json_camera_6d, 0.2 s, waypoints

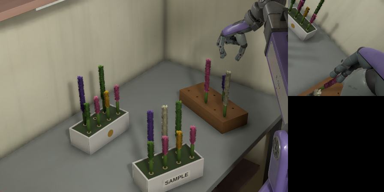R 291 -137 1536, 2 86 52, -87 -25 44, 34, tips 15 23 122, 24 72 123, 7 72 123, -9 32 78, -18 33 70. Camera 986, -2 -86 -52
{"arm": {"position": [0.291, -0.137, 1.536], "rotation": [-0.500, 0.456, -0.736, -0.866, -0.247, 0.436], "gripper": 0.034, "thumb": [0.015, 0.023, 0.122], "index": [0.024, 0.072, 0.123], "middle": [0.007, 0.072, 0.123], "ring": [-0.009, 0.032, 0.078], "little": [-0.018, 0.033, 0.070]}}

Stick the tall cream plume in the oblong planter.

{"arm": {"position": [0.288, -0.119, 1.551], "rotation": [-0.592, 0.424, -0.685, -0.806, -0.293, 0.515], "gripper": 0.035, "thumb": [0.015, 0.023, 0.122], "index": [0.024, 0.073, 0.123], "middle": [0.006, 0.072, 0.123], "ring": [-0.009, 0.031, 0.077], "little": [-0.018, 0.032, 0.071]}}
